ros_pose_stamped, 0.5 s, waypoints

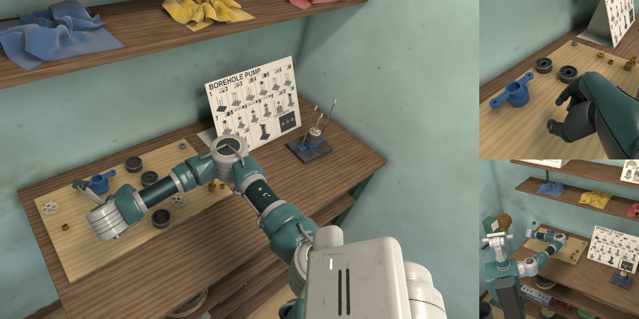R 597 -362 88, 54 -22 -81, -37 -93 0, 15, tips 15 26 124, 16 68 125, 6 43 74, -10 40 66, -21 40 59. Base. Camera 226 129 886, 4 -69 -72, -98 -18 12
pose: {position: {x: 0.5966, y: -0.3617, z: 0.0876}, orientation: {x: 0.935, y: -0.178, z: 0.300, w: 0.059}}
gripper: {position: 0.0149}
thumb: {thumb_x: 0.0151, thumb_y: 0.0258, thumb_z: 0.1242}
index: {index_x: 0.0156, index_y: 0.0680, index_z: 0.1252}
middle: {middle_x: 0.0065, middle_y: 0.0434, middle_z: 0.0744}
ring: {ring_x: -0.0101, ring_y: 0.0402, ring_z: 0.0660}
little: {little_x: -0.0209, little_y: 0.0395, little_z: 0.0592}
base: {forward: 0.0000, left: 0.0000, turn_left: 0.000}

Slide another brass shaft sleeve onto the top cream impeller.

pose: {position: {x: 0.6989, y: -0.2768, z: 0.0586}, orientation: {x: 0.945, y: -0.130, z: 0.296, w: 0.041}}
thumb: {thumb_x: 0.0152, thumb_y: 0.0251, thumb_z: 0.1243}
index: {index_x: 0.0149, index_y: 0.0683, index_z: 0.1252}
middle: {middle_x: 0.0061, middle_y: 0.0434, middle_z: 0.0738}
ring: {ring_x: -0.0102, ring_y: 0.0402, ring_z: 0.0663}
little: {little_x: -0.0205, little_y: 0.0389, little_z: 0.0588}
